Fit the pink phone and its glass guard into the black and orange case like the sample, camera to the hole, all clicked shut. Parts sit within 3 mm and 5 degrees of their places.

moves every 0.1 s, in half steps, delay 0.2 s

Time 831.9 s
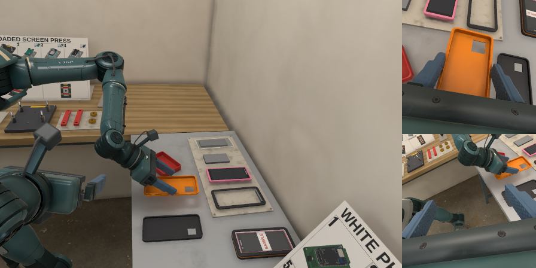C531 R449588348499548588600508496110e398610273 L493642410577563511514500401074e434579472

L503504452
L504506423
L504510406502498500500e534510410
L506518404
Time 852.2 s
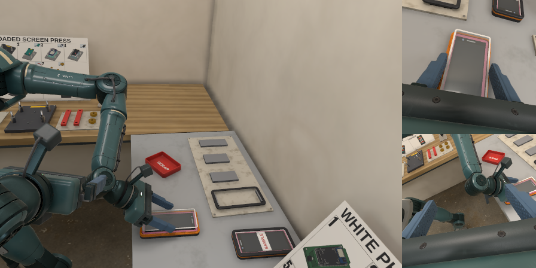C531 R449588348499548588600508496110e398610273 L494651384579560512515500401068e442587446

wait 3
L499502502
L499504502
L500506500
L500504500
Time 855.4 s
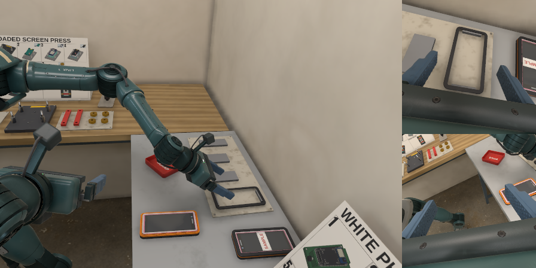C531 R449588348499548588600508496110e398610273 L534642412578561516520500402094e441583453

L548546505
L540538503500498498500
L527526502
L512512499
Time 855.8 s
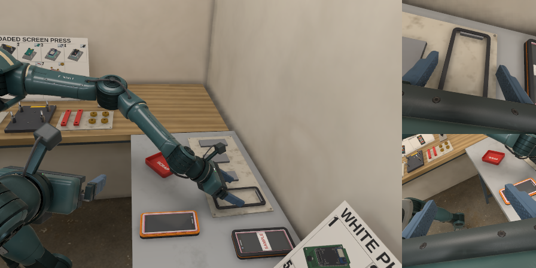C531 R449588348499548588600508496110e398610273 L542650413578560517521500402094e442591444

hold
hold
L500500502
L501500504
L501500504500500500460
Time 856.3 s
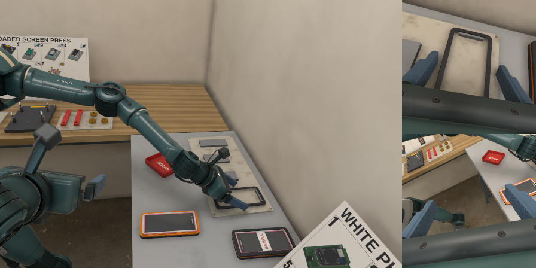C531 R449588348499548588600508496110e398610273 L544652413578560517521500402094e442592441

L500500502500500500460
L500500500500500500460
L500500500500500500460
L500500500500500500490
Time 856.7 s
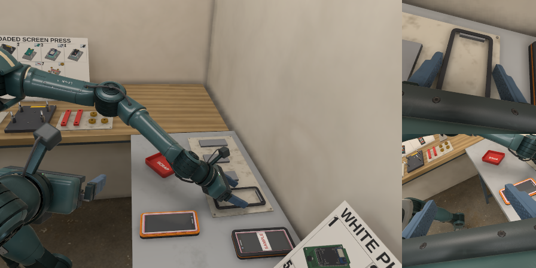C531 R449588348499548588600508496110e398610273 L544652413578560517521500402081e442592441

L500500500500500500490
L496488499500500500490
L488466495e502470518
L469452483500502500500
L431458463
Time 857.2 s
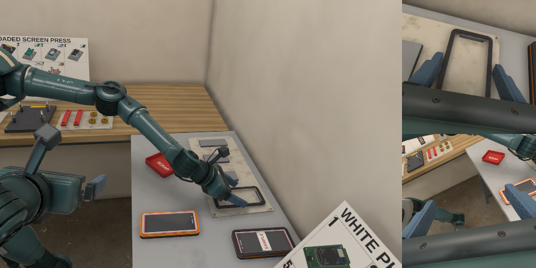C531 R449588348499548588600508496110e398610273 L544648413579559517521500402081e442590443

L408464450500504502500
L405484449
L405498447500502500500
L402502444500502500500e500492502
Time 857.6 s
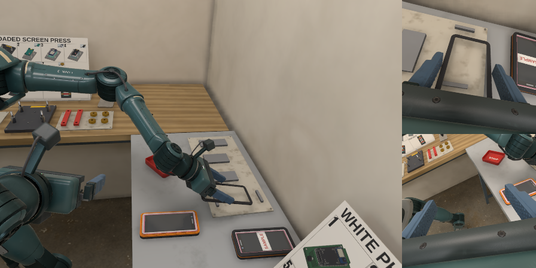C531 R449588348499548588600508497110e398610273 L528642404578560515519500402081e441583451

L402504445500502500500e501492496
L402506444500504500500e504498483
L405516447
L414526451500502500500
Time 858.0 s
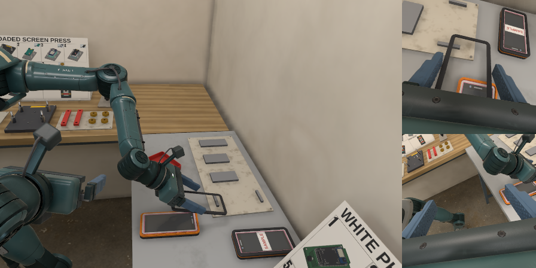C531 R449588348499548588600508497110e398610273 L505643391579560513516500401081e442582451

L435532462500502500500
L464534478
L488526493
L498514499
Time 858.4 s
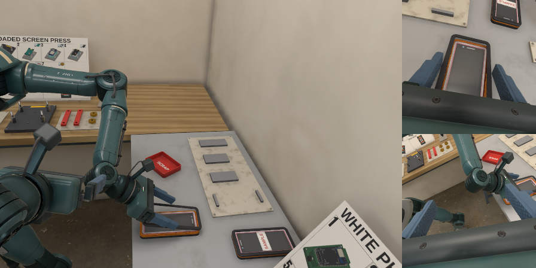C531 R449588348499548588600508496110e398610273 L494649384579560512515500401081e442586446

hold
hold
hold
L498498500502502493500
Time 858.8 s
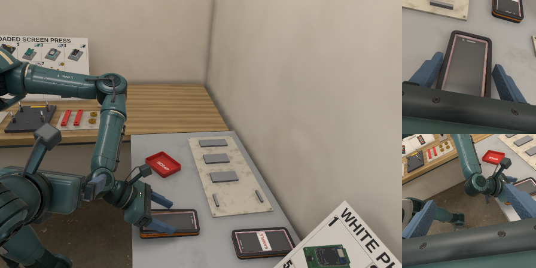C531 R449588348499548588600508496110e398610273 L494650384579560512515500401081e442587446

L498496499503502485500
hold
L500498500501500494500
hold
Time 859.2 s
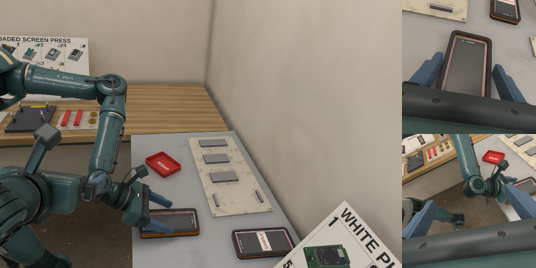C531 R449588348499548588600508496110e398610273 L493650384583554512514500401081e442588445

hold
L500502500
L500506500500498500500
L500508500
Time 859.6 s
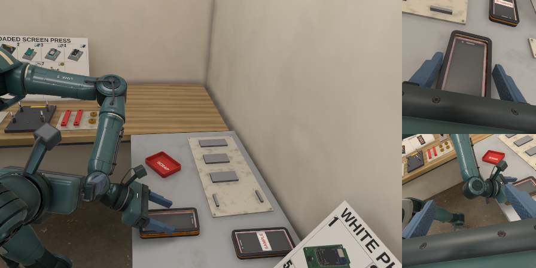C531 R449588348499548588600508496110e398610273 L493650384584554512514500401081e442588445

L500510502
L500512502
L500514500
L500518500500500502500
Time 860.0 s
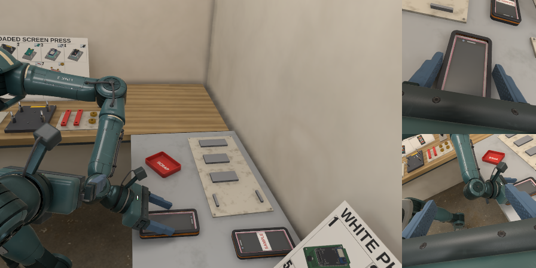C531 R449588348499548588600508496110e398610273 L494651384584553513515500401081e442589444

L500526500
L500532500
L500538500
L500536500
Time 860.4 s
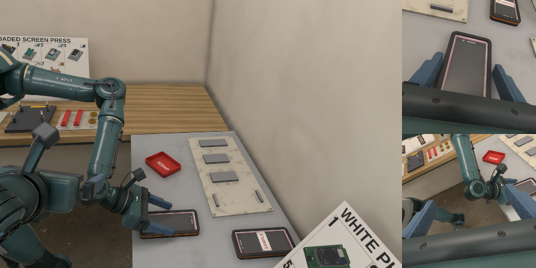C531 R448588348499548588600507497110e398610273 L494652384585551513515500401081e442591444

hold
L500536500
hold
L500534500
L500526500e500498500
L500516500
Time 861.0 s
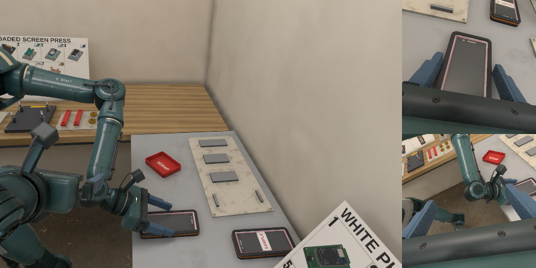C531 R448588348500548588600507496110e398610273 L494652384585550513515500401081e442591443

L500506500
L500496500
L500490500
L500486500
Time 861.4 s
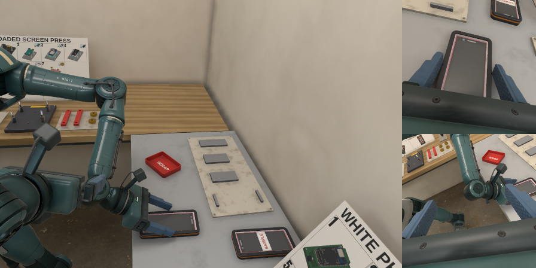C531 R449588348499548588600508496110e398610273 L494652384584553513515500401081e442589444

L500488500
L500494500
hold
hold
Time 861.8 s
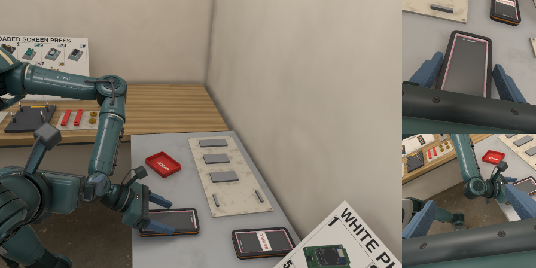C531 R449588348499548588600508496110e398610273 L494650384583554513515500401081e442588445

hold
L500504500
L500508500
L498510500
L498506500
hold
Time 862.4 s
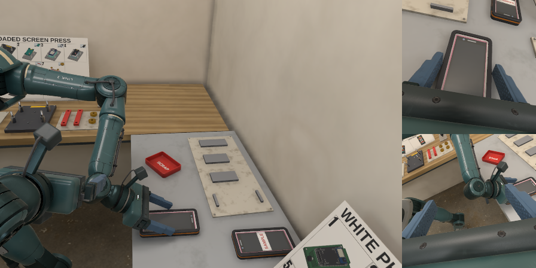C531 R449588348499548588600508496110e398610273 L494652384583554513515500401081e442589444

L500500498500500500513
hold
hold
hold
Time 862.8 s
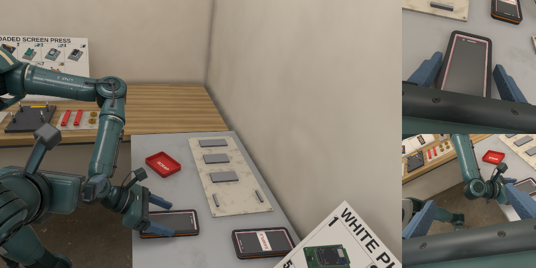C531 R449588348499548588600508496110e398610273 L494652384583554513515500401092e442589444

L498498500
L492478500
L479454499500500500516
L451440493e503466505
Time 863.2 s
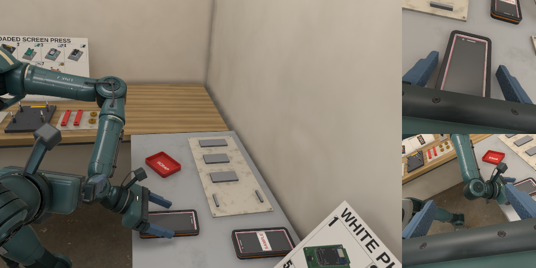C531 R449588348499548588600508496110e398610273 L492649384583554513515500401094e442588445

L427440489e505454495
Re500500500 L423450488e504452481
Re500500500 L436464491e505456476
L462484497e502470481
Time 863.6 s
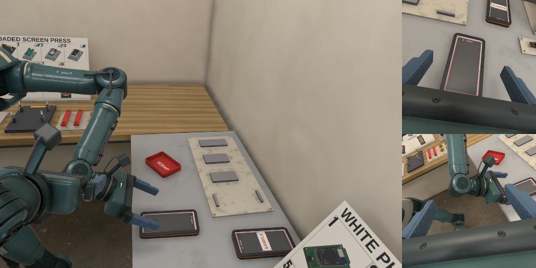C531 R449588348499548588600508496110e398610273 L480638382583554512514500401110e443580444

L485496499e501492494
Le500502500
hold
hold
